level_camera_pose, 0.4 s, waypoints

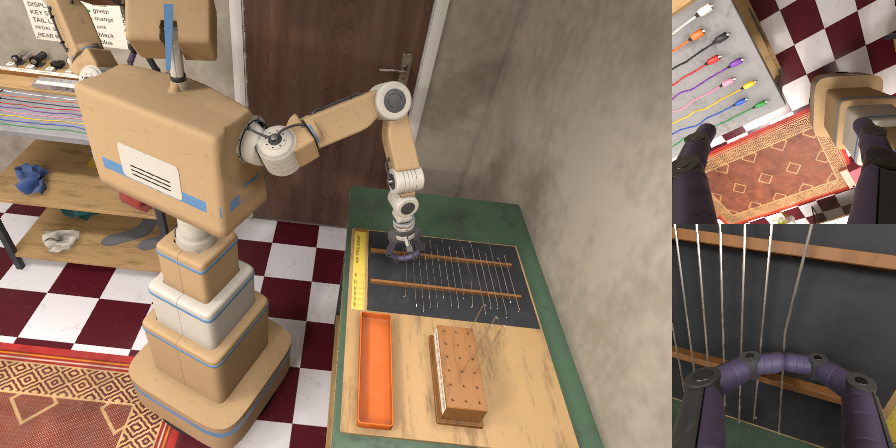R 300 1004 950, 22 98 0, -98 22 -4, 0, tips 0 -6 129, 0 5 130. L -597 785 1540, 0 100 0, 88 0 -47, 126, tips 0 75 146, 0 -74 147. Base. Camera 1030, 6 68 73, 100 -9 0
R575751487522598500402522496000t500500500i500500500 L351696635500600500588500453126t500500500i500500500 B500500500

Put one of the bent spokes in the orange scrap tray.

R574748488517599501402517496000t500502499i500496498 L351696635500600500589500454126
